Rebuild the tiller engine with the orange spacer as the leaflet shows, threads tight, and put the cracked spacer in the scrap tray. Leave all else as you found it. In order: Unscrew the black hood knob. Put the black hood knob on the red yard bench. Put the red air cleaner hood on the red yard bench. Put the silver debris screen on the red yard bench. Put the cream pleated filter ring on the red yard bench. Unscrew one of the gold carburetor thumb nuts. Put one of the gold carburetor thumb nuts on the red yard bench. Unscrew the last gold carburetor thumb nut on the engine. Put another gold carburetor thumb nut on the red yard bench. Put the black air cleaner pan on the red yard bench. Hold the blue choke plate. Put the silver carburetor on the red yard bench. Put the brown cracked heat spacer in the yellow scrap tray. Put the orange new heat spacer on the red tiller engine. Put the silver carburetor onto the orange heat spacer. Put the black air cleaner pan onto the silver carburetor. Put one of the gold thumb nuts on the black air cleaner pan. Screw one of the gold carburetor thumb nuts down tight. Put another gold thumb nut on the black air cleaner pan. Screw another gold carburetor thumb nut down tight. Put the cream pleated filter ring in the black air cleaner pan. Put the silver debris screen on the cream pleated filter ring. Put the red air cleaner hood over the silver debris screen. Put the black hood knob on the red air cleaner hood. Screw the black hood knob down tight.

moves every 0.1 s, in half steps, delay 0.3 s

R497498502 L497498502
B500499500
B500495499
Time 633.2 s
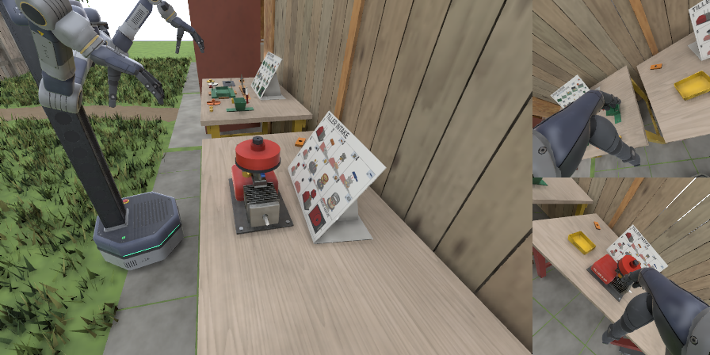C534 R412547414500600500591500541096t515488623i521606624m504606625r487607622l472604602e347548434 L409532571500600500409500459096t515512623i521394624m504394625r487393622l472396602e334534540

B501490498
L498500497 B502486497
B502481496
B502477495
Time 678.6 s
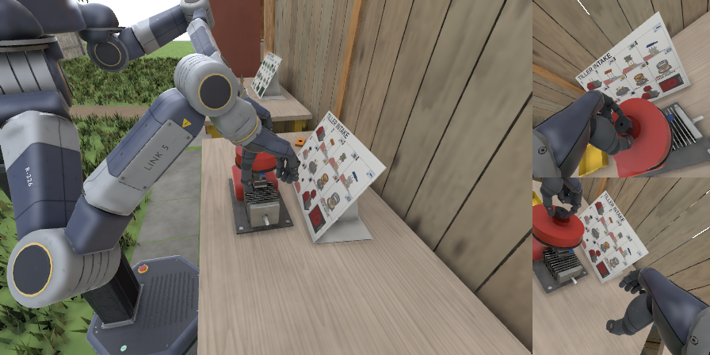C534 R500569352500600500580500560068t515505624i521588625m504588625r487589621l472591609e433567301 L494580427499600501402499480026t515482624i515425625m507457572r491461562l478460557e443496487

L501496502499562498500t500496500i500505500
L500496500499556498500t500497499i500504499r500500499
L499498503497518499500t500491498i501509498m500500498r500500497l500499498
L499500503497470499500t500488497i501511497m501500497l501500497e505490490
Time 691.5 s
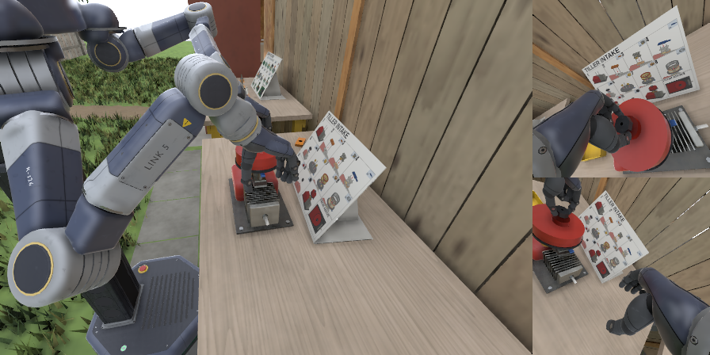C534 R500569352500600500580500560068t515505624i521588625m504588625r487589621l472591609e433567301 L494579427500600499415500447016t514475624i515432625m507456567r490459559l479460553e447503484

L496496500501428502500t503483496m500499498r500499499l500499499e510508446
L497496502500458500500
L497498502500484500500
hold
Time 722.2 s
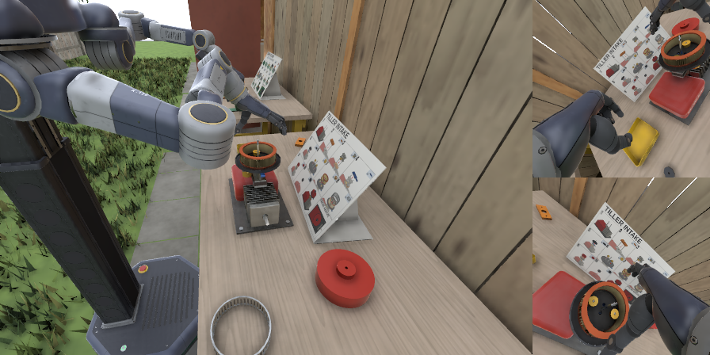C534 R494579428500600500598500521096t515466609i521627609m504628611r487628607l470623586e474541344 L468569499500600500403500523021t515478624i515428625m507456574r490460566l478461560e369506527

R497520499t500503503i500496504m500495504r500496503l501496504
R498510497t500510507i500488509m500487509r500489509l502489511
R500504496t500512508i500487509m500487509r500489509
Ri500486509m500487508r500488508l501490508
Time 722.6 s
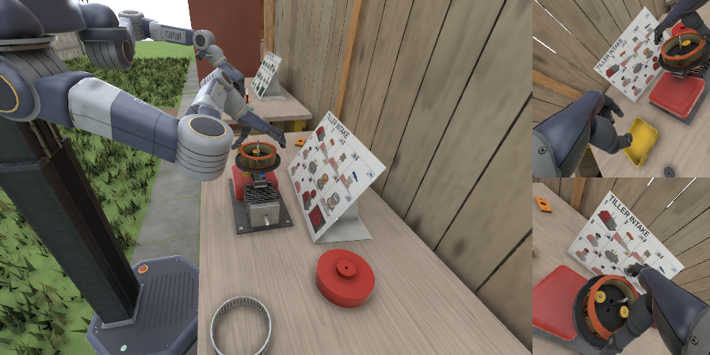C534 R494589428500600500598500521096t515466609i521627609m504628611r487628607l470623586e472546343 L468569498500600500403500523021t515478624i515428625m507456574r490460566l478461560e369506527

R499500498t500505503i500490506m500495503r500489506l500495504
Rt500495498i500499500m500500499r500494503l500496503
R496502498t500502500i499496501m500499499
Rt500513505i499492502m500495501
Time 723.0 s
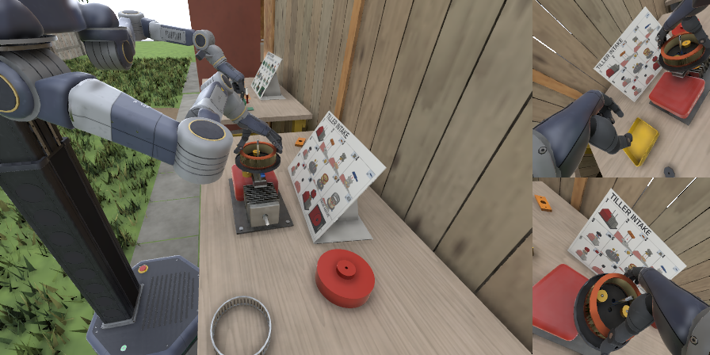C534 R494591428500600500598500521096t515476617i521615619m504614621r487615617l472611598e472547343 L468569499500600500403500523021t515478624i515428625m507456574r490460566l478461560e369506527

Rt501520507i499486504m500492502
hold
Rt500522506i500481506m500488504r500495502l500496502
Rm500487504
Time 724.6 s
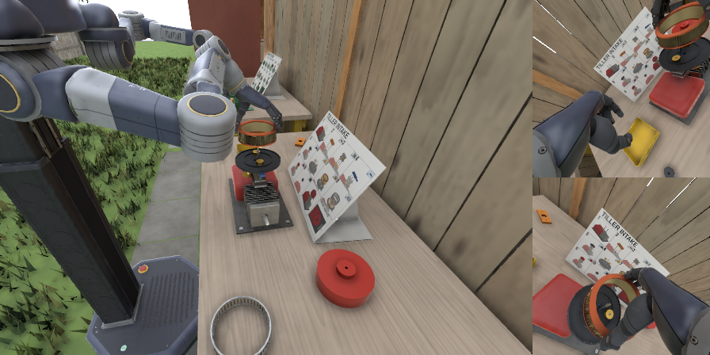C534 R494569427500600500598500521096t516480619i521613620m504612623r487608621l472603603e475537344 L468569499500600500403500523021t515478624i515428625m507456574r490460566l478461560e369506527

R474518405e470526412
R476540404498500501500e458536406
R478556410t496518504m501487502e447540406
R478568417e435544411
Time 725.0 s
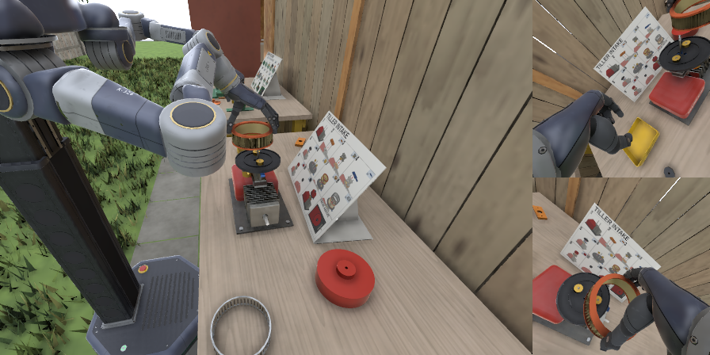C534 R490567412501600501598499521096t516480619i522613620m504612623r488608621l472603603e473537333 L468569498500600500403500523021t515478624i515428625m507456574r490460566l478461560e369506527

R477574424e425546417
R478580429e417540423
R480582432e411532429
R483586437e412528440
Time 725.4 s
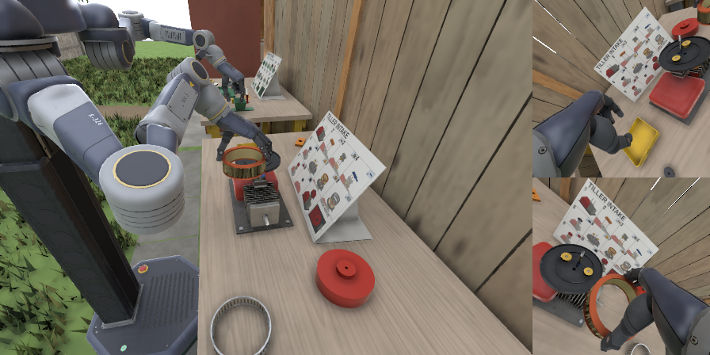C534 R485580393500600500598500521096t515480619i522613621m504612623r488608621l472603603e461545312 L468569498500600500403500523021t515478624i515428625m507456574r490460566l478461560e369507527

R483590444e415522450
R483594447e420516461
R485594450t497517504i498477506r500495501e427512468
R487594454e438510478
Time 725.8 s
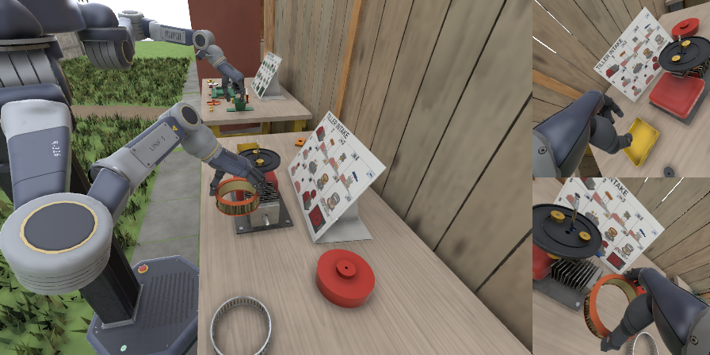C534 R481599378500600500598500521096t515480619i522613621m504612623r488608621l472603603e441553297 L468569498500600500403500523021t515478624i515428625m507456574r490460566l478461560e369506527

R487592458e449512488
R490584466e461516494
R491574475m501488502r501493502e471518502
R494562483
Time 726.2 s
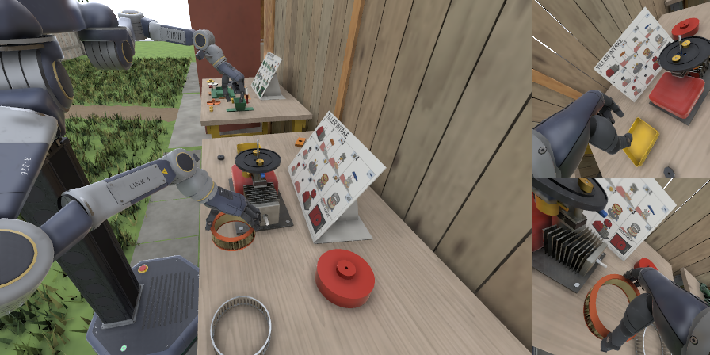C534 R478620368500600500598500521096t515479619i522612621m504612623r487607621l472603603e425556290 L468568498500600500403500523021t515478624i515428625m507456574r490460566l478461560e369506527

R496550491
R498534494
R499522498t498516504i499482505m500491501r500495501
R499512498t498505502i499493503m500497501r500498501
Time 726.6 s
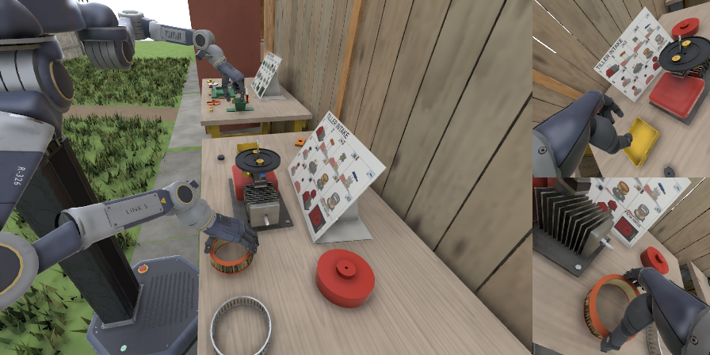C534 R477636363500600500598500521096t515479619i522612621m504611623r487607621l472603603e418560290 L468568498500600500403500523021t515478624i515428625m507456574r490460566l478461560e369506527

R497504499t500499500i500501500m500501500r500501500l500501500
Rt500498499i500502499m500502499r500502499l500502499
Rt500498498i500502498m500503498r500503498l500503498
R499502498t497497497i500503497m500504497r500504498l500503498
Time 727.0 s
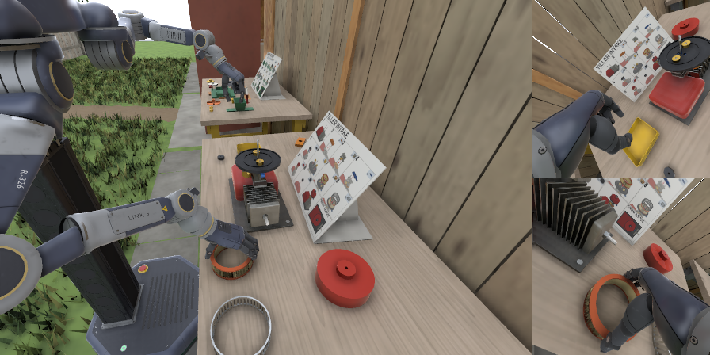C534 R477640363500600500598500521096t515478619i521613621m504612623r487607621l472603603e416563291 L468568498500600500403500523021t515478624i515428625m507456574r490460566l478461560e369506527

Rt500493494i500510492m500510492r500515490l499513490
Rt500490491i500512490m500512490r500517487l498517486
Rt501493494i500508493l498514488
hold
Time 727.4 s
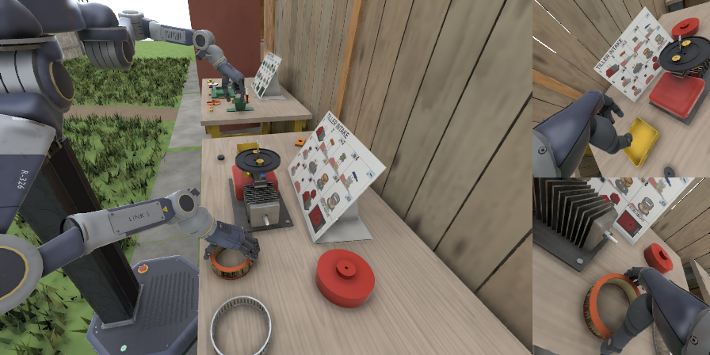C534 R477641363500600500598500521096t514474616i522617618m504617620r487612619l473605602e416563291 L468569498500600500403500523021t515478624i515428625m507456574r490460566l478461560e369506527

Rt501500500r501502499l499505495
Re482514505
Re466526510
R497494499e469522508 L498498494t500499500
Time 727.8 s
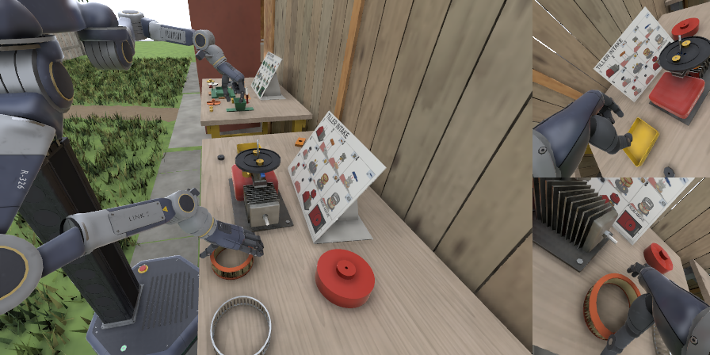C534 R477641363500600500598500521096t515466609i522627609m504627611r487628607l471621589e416563291 L468569498500600500403500523021t515478624i515428625m507456574r490460566l478461560e369506527

R497482499e487504501 L504498483499502498500t500494499i500505499m500500499r500500499l501500499
R500464500l500501499e502488492 L512500466499504498500t500499500i500500501m499500500r499500500l501500500
R503444498 L519500448500508500500t500494499i500505499m500500499r500500499l500500499
R509428492500496500500 L526500429502514499500t500501500i500499500m500500501r500500501l500500501
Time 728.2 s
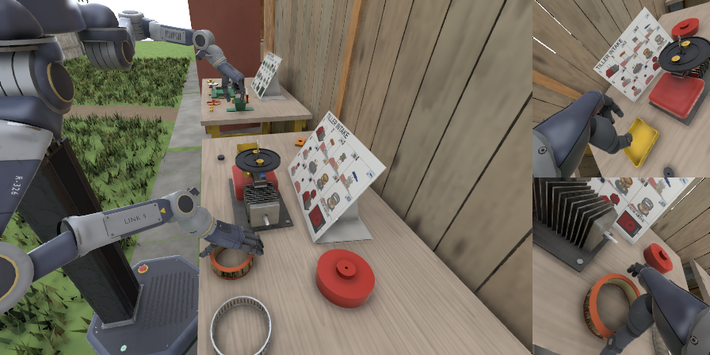C534 R477640363500600500598500521096t515466609i522627609m504627611r488628607l470622587e411567292 L469568497500600500403500523021t515478624i515428625m507456574r490460566l478461560e370506527

R520412487500490500500 L534500412502518499500t500502501e574516505
R530402483500484500500 L536502401500522500500e588520500
R534398483501480502500 L538502397500526500500e594510492
R537396483501478502500 L537502395500528500500e598502482
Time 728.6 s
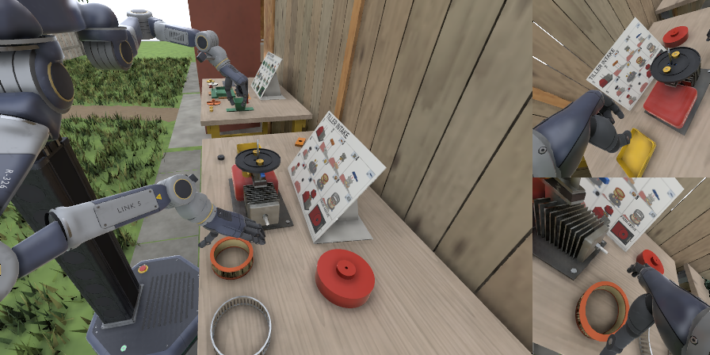C534 R478626362500600500597500523096t515466609i522627609m504627611r488628607l470623586e413561289 L474569485500600500405500531016t515474624i515431625m506456574r490460566l479461559e378506528

R537396483500476500500 L537500395500528500500e599508477
R536396482502474499500 L535500399499526498500e593510471
R536398482502476499500 L532502406499522498500e589506462
R534404483502478499500e500406504 L529506415499518498500e580508458
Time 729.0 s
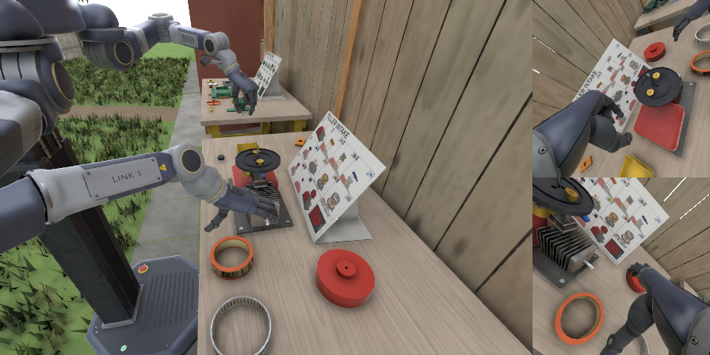C534 R487604358500600499592501538096t515466609i522627609m504627611r488628607l470623586e422539282 L482569462499600501413499549019t515477625i515429625m506456574r490460566l479461560e398508526

R529414486501482502500 L526510429499512498500
R524426489501486502500 L518520446499508498500
R519442493501490502500 L510532467
R513456494500494500500 L503546486
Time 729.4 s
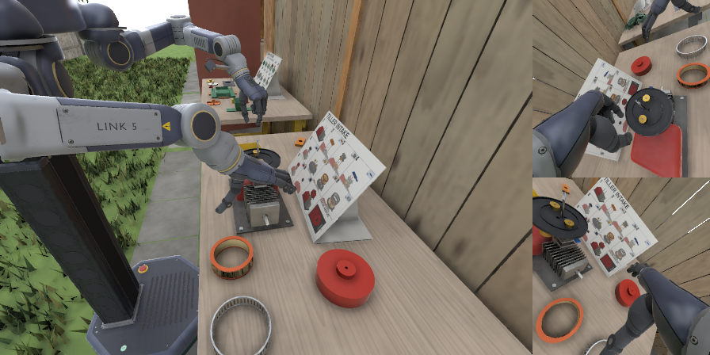C534 R495582354501600500584500554096t515466609i522627609m504627611r488628607l470623586e425513281 L490571442500600500422500562019t515477625i515429625m506456574r490460566l479461560e418509518

R507468496502496499500 L500560496e511526495
R503480498 L498564501e508528497
R502490499 L497558502e508530495
R500496500e505492504 L496546500
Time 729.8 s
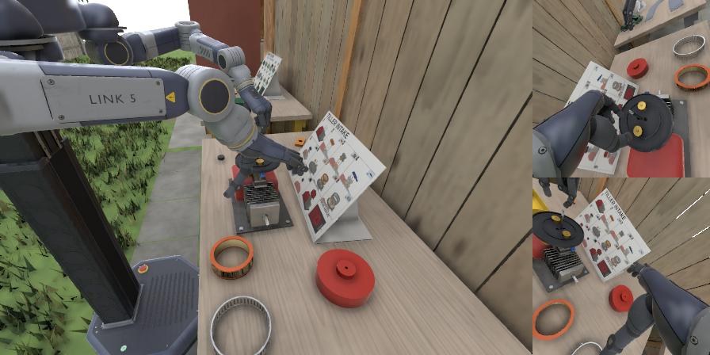C534 R499570352500600500580500560096t515466609i522627609m504627611r488628607l470623586e424508281 L492579435500600500423500564019t515477625i515429625m506456574r490460566l479461560e426514514

Re504492502 L497532499
L498518501t500494500i500503501
L497508502
L497502502t500494500i500504500
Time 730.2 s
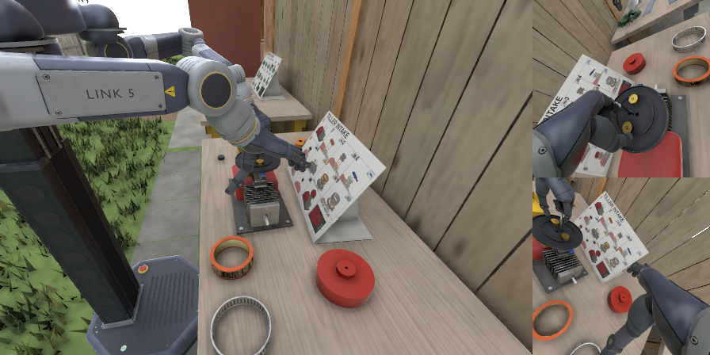C534 R500568352500600500580500560096t515466609i522627609m504627611r488628607l470623586e423508281 L492591435500600500423500564019t515477625i515429625m506456574r490460566l479461560e427520513

Lt500499500i500504500
L498500501t500496499i500505499m500500499r500500499l500500499
Lt500493498i500507498m500500497r500500497l500500498
Lt500492498i500507498l500500497
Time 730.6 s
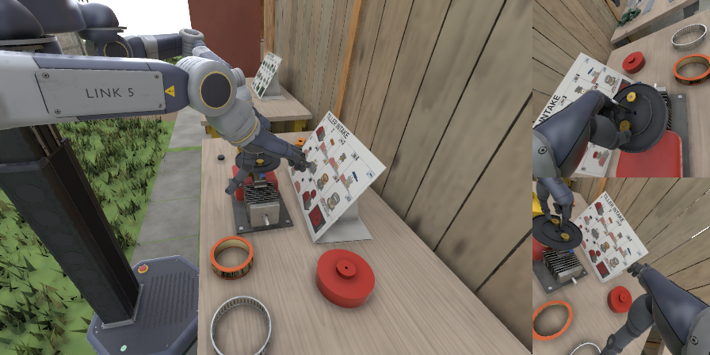C534 R500569352500600501580500560096t515466609i522627609m504627611r488628607l470623586e423507281 L492593435500600500423500564012t515471625i515433626m506456574r490460566l479461560e427521513

Rt499501500i499499501 Lm500500497r500500497
Rt500504503i498495505m500487504r499494503 Lt500493498m500500497r500499498l500499498
Rt502510508i496488510m500450502r499465509l501486512 Li500503499
Rt502516512i495483512m501426480r501426491l504448519 Lt500493498i500504499m500500498r500499498l500499498
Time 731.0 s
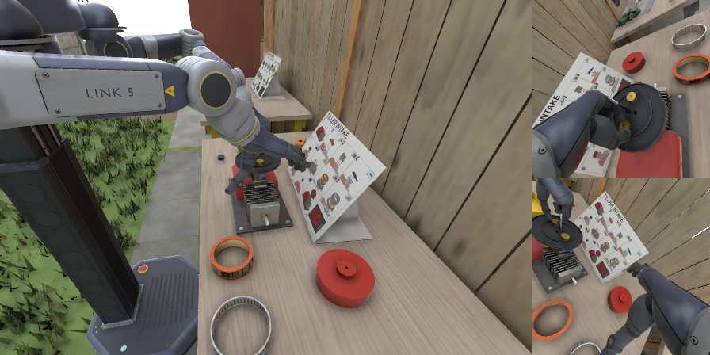C534 R500569352500600501580500560096t515466609i522627609m504627611r488628607l470623586e424507281 L492593435500600500423500564006t516469624i516439624m507456572r490460563l479461557e427521513

Rt501517510i496484509m502439465r502425463l508423493 Lt500493499i500504499m500500498
Rt502512506m501469465r502455453l507438462 Lt501493499i501505499m500500498r500499498l501500498
Rt498506502m501491481l505472460 Lt501492498i501506498m500500498
Rm501497492 Lt500491497i501507497m500500498r499500498l500499498
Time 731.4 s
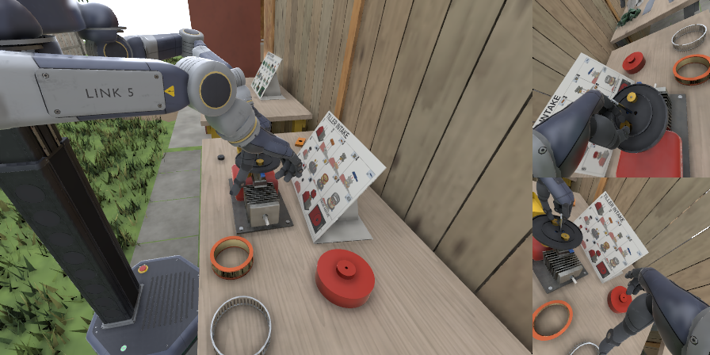C534 R500569352500600501580500560093t517479619i517613621m505561602r488567608l473584606e424507281 L492593435500600500423500564002t516465623i516441624m507456569r490459561l478460555e427521513

Rl501500495 Lt500490497i501508497r499500498
Rm500500499r500500498l501500498 Lt499505501i499496501m499500507r500502506l500501505
Rl500500498 Lt499506501i499495502
Rl500500498 Lt499507501i499494502
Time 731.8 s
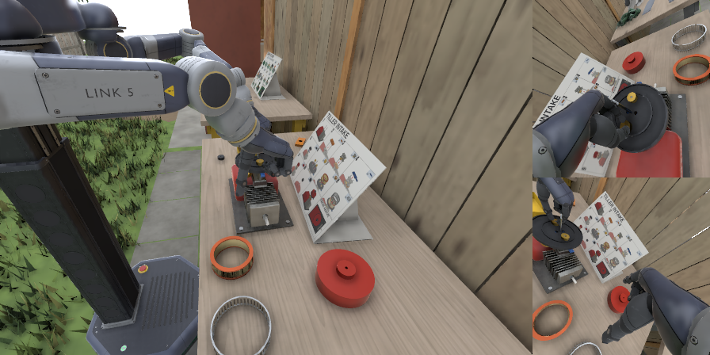C534 R500569352500600501580500560071t515488623i515604624m506543575r490540567l479538564e424507281 L492593435500600500423500564001t516464623i516441624m507456566r490458559l479459553e427521513

Rt500510501i500495501l500501497 L498504501500494500500t499507502i500499501m500500502r500500502l500500502e501508502
Rt500517501i500488501e503502501 L496508505501470502500i500501500m500500501e503516498
Rt500516501i500488500l500500499 L495512508501444502500t499506501m500500501e506528494
Rt500514500i500492499 L496512505500428500500e518528484
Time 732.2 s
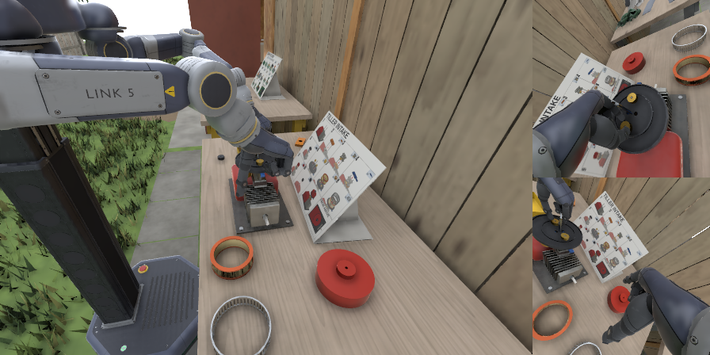C534 R500569352500600501580500560070t515488623i515604624m506544574r490540566l479539561e424507281 L493593435500600500423500564006t515467623i515436626m506456573r490460565l479461558e427521513

Rt500514500i500490499 L497512502500420500500t500508502e531532471
Rt500513500i499487500 L498510501500412500500t501509502e543536456
Rt500510500i500487500 L497510499500398500500t502510503e558536434
Rt500499500i500498500 L496508498499386498500t503509502e565540413
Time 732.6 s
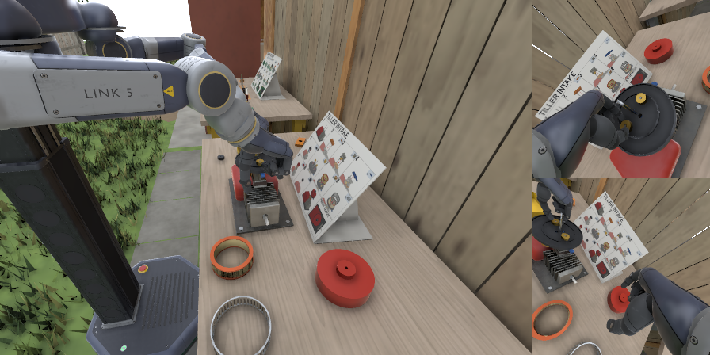C534 R500569352500600501580500560042t515509624i515589625m506544574r490540566l478539560e424507281 L493593436500600500403500526005t513466623i515437626m506456574r490460566l478461559e429524511

R497498499t501505499i501494499m500500498r500501499l501500499 L497502499501382497500t502502501e564536400
Rt500502500i500495500m500500499r500501500l501500500 L496498500502386499500t501500499i500497499
Ri500496500m500500501 L493498500503402501500t500500499i500494499e539522416
Rt500503500i500497500m500500501 L493500500503430501500e528496439
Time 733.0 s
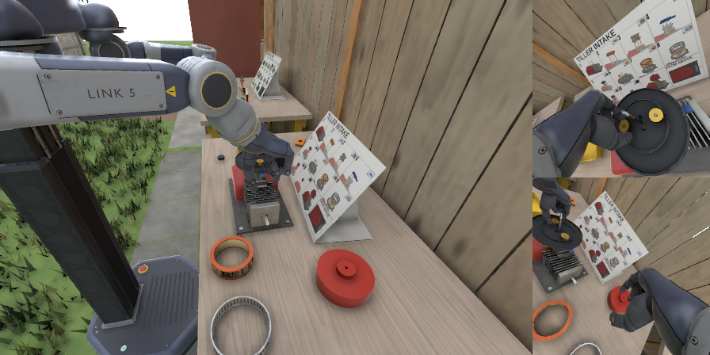C534 R500569352500600500580500560027t515518624i515577625m506544574r490540566l478539560e424507281 L493594436500600499414499450015t515476626i515436626m506456574r490460566l478461559e440532498

Rt501510498i501490498m500500498r500500498l500500498 L497498502502492499500e510478486
Rt500502500i500497500m500500499r500499500l500500499 L499498503500552500500e489472538
Rt499497501i499503501m500500501r500500501l500500501 L498500504498590501500
Rt499494501l500500501 L497498502500610500500
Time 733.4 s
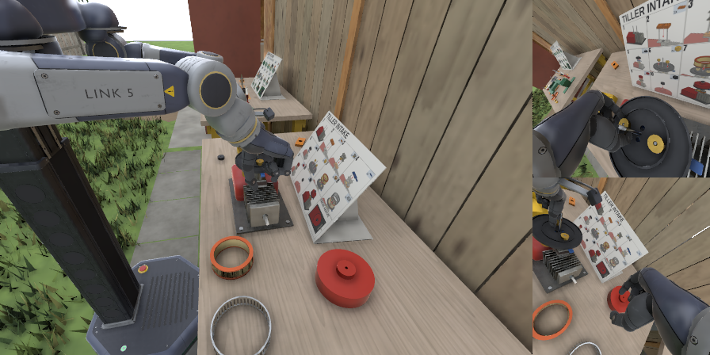C534 R500569352500600501580500560020t515523624i516571625m506544574r490541566l479539560e423507281 L493594435500600500457500410017t515476625i515431625m506456574r490460566l478461559e449536481

L496498500500618500500
L496498500500616500500e433478588
L497498499499602498500e442470568
L498498501499590498500
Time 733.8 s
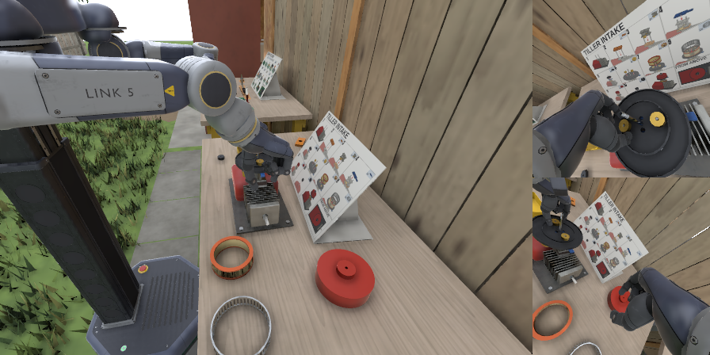C534 R500568352500600501580500560020t515522624i515572625m506543574r490540566l479539560e423507281 L493594436499600500409500459018t515476625i515431625m506456574r490460566l478461559e443530495

L498498501498582501500t500493500i500503501
Re503500501 L498498501498572501500e480464517
L498498501497560499500i500505500e493456504
L501498502498518497500t500498499e506456491
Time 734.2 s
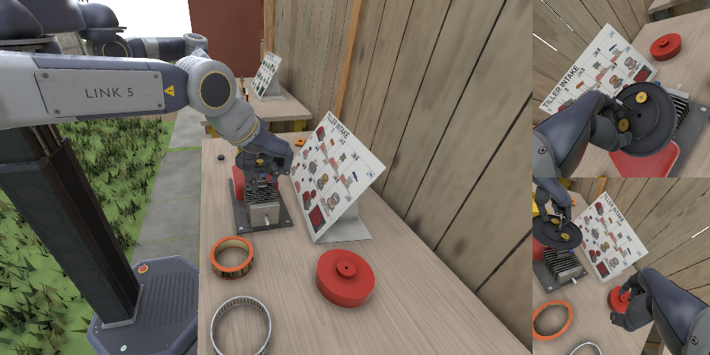C534 R500568352500600501580500560021t515521624i515572626m506544574r490540566l479539559e423507281 L492595436499600501405499532017t515476625i515431625m506456574r490460566l478461559e431524510

L501496502499472498500t500493498i501508498m500500499r500500499l501500499
L499498498498448501500t500486496i501512496m500500497r500500497l501500497
L499498498499432498500t502482495i502516495
L500496500499422498500t503482494m500500497r500500497l500500497e530530473
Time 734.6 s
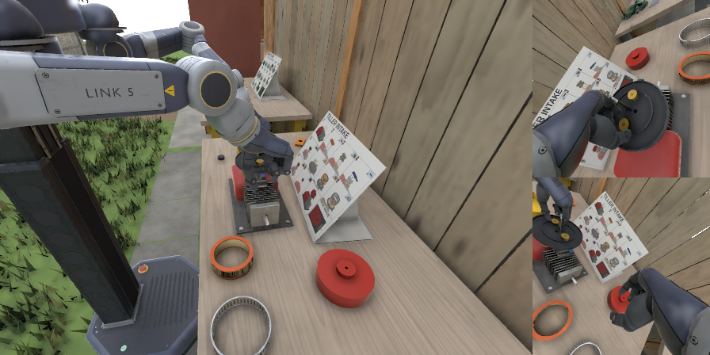C534 R500568352500600500580500560021t515521624i515572626m506544574r490540566l479539559e423507281 L492595436500600501417499555011t515471625i516434626m506456574r490460566l478461559e429515511

L500498500499412498500t503482494i502516495m500500497r500500497
L500498500500398500500m500500497l500499498e560526431
L501496502500386500500m500500497r500500497l501499498
L501496502502380499500e561532403
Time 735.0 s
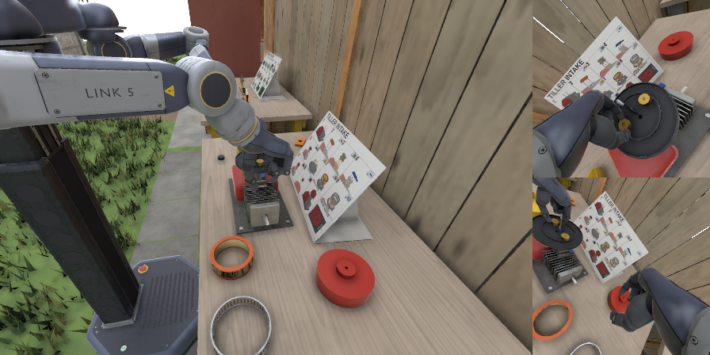C534 R500569352500600501580500560021t515521624i515572626m506544574r490540566l479539559e423507281 L492595436500600500400500506009t515470624i516436625m506456570r490460562l479460556e433519508

L498498501503388501500i502515495m500500497r500499497l500499498
L498498501503406501500e534526423
L497498502501430502500t503481494m500500497l500499498
L497496502500464500500t504482494r500499499l500499499
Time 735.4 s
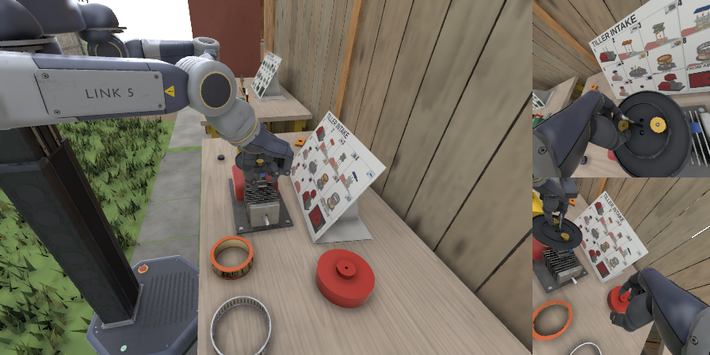C534 R500569352500600501580500560021t515521624i515572626m506544574r490540566l479539559e423507281 L493595435500600499430500429009t514470624i515436625m506456567r490460559l479459553e446526491

Lt504486496i502511497m500499498
Lt503491498i501505499r499499499
L497498502t502491498r499498499
Lt501491498
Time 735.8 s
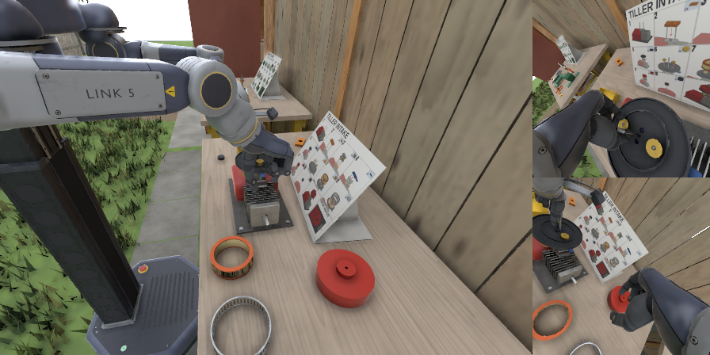C534 R500569352500600501580500560021t515521624i515572626m506544574r490540566l479539559e423507281 L493595436500600500465500406009t515470624i515436625m506456564r490459557l478458551e450531480

Lm500500501r500499500l500501500
L498498504
L497498507
hold
Lt501489497i500507498
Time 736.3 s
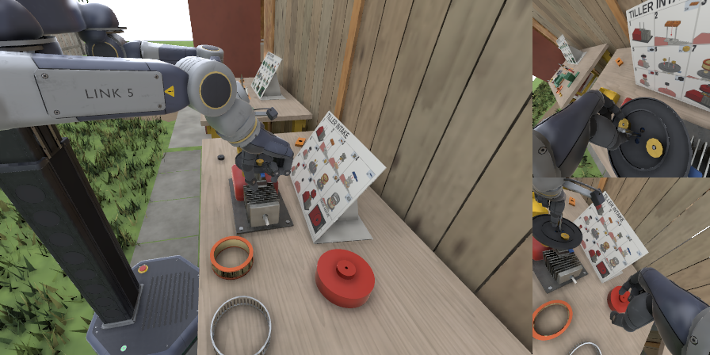C534 R500569352500600501580500560021t515521624i515572626m506544574r490540566l479539559e423507281 L493595436500600500464500407010t515470624i515435625m506455563r490457556l478458551e450531479

Lt501488497i501509498
Lt501486496i501510497m500500499
L498498504500502500500t501493499i501505499
L498498504500504500500t501500500i500499500m500500501
L498498504500526500500t500501500i500498500m500500501
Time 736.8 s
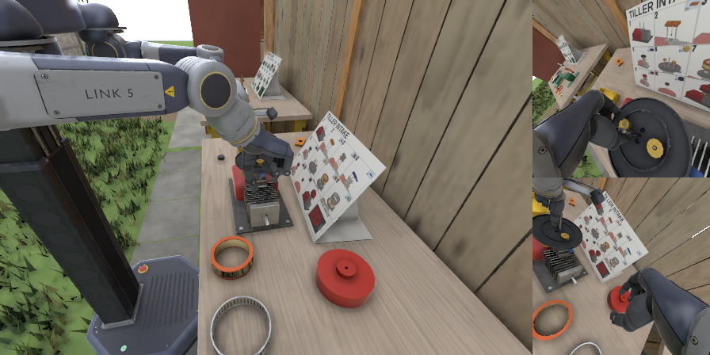C534 R500569352500600501580500560021t515521624i515572626m506544574r490540566l479539559e423507281 L493595436500600500464500407010t516471625i515436625m506455564r490457556l478459551e450531480

L498498504500560500500t500502500i500497500e485478540
L498500504500586500500t500503499i500496500
L497500502500598500500e462472574
L496498500500600500500e454468577
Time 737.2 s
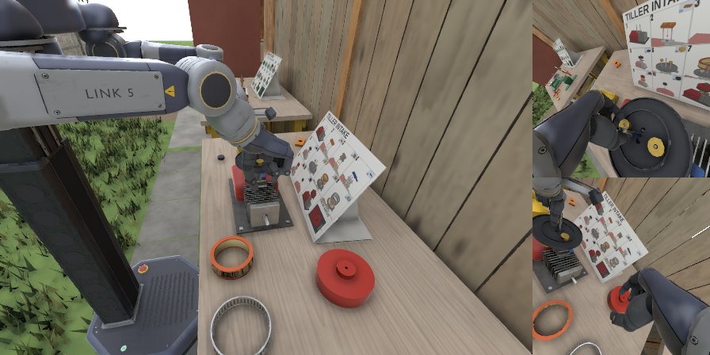C534 R500569352500600501580500560021t515521624i515572626m506544574r490540566l479539559e423507281 L493594436500600500456500410013t516473625i515435625m506455564r490457556l478459551e450530482

L496498500500600500500
L496500500498598501500m500501504r500501502l500501501e441474571
L496500500498596501500t499500500m500501507r500502506l501502505
L497498499497586499500t499496500i500505500m500501509r500502509l501502508e460460538
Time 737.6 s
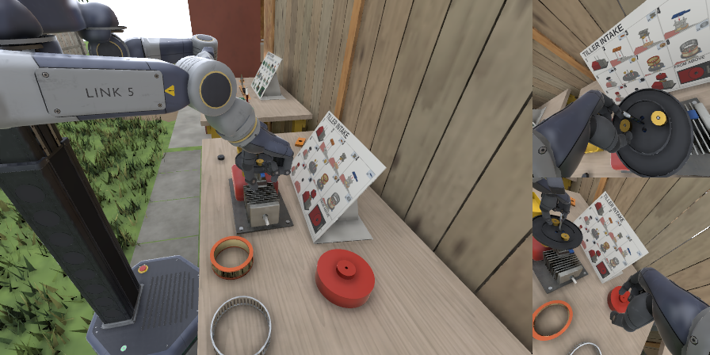C534 R500569352500600501580500560021t515521624i515572626m506544574r490540566l479539559e423507281 L493594436500600501409500459018t516476624i515431625m506455564r490457556l478459551e442523497

L498498501497570499500e478450517
L498498501499556498500t500496500i500505500
L497498499498552501500t500497501i500500499
L497498499498532501500t500499500i500505499
